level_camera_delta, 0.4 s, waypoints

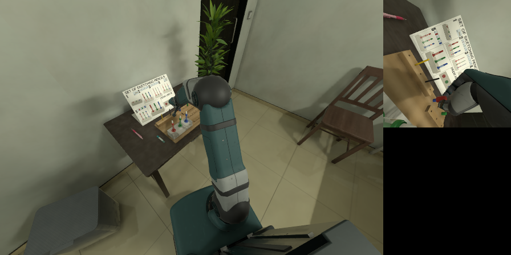R -99 587 696, 22 91 35, -73 -9 68, 0, tips 15 36 124, 16 59 125, 7 44 63. Base. Camera 728, 0 75 66, 100 0 0

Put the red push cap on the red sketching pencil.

R485461415500492501500t501509497i501490497m500500500 B500500500
